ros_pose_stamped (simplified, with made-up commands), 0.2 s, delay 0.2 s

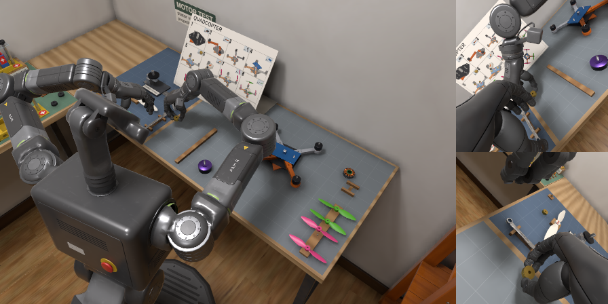R 518 110 59, -1 0 -100, 3 100 0, 15, tips 15 32 124, 23 62 125, 7 61 124, -10 42 56, -22 42 51. L 384 159 167, 1 0 -100, -86 52 -1, 56, tips 15 -11 124, 21 -82 125, 4 -82 125, -12 -83 121, -28 -85 109. Base. Camera -240 -455 935, 59 28 -76, 42 -91 0
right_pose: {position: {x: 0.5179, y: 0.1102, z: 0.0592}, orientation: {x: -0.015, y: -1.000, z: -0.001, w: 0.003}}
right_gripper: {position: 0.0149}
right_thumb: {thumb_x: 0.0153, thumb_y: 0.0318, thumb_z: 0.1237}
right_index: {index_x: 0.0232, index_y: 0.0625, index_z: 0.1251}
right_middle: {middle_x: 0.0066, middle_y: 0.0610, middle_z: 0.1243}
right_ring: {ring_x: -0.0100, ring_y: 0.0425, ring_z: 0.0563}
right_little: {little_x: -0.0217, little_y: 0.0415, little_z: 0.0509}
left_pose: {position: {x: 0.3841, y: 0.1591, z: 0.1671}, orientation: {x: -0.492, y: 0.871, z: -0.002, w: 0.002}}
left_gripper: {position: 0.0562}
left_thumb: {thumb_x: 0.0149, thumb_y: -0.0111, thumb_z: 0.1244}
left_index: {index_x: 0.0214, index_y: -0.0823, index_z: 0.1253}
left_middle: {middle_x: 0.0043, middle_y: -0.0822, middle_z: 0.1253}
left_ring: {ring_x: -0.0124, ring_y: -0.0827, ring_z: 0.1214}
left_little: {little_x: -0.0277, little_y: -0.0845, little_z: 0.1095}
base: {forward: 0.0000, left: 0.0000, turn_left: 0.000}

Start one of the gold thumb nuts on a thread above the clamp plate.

right_pose: {position: {x: 0.5168, y: 0.1105, z: 0.0600}, orientation: {x: -0.015, y: -1.000, z: -0.001, w: 0.003}}
right_gripper: {position: 0.0000}
right_thumb: {thumb_x: 0.0152, thumb_y: 0.0359, thumb_z: 0.1227}
right_index: {index_x: 0.0229, index_y: 0.0590, index_z: 0.1241}
right_middle: {middle_x: 0.0066, middle_y: 0.0601, middle_z: 0.1244}
right_ring: {ring_x: -0.0100, ring_y: 0.0423, ring_z: 0.0572}
right_little: {little_x: -0.0210, little_y: 0.0407, little_z: 0.0516}
left_pose: {position: {x: 0.3840, y: 0.1590, z: 0.1672}, orientation: {x: -0.492, y: 0.871, z: -0.002, w: 0.002}}
left_gripper: {position: 0.0511}
left_thumb: {thumb_x: 0.0693, thumb_y: -0.0644, thumb_z: 0.1021}
left_index: {index_x: 0.0245, index_y: -0.1270, index_z: 0.1113}
left_middle: {middle_x: 0.0042, middle_y: -0.1306, middle_z: 0.1182}
left_ring: {ring_x: -0.0144, ring_y: -0.1099, ring_z: 0.1186}
left_little: {little_x: -0.0318, little_y: -0.0972, little_z: 0.1050}
base: {forward: 0.0000, left: 0.0001, turn_left: 0.000}
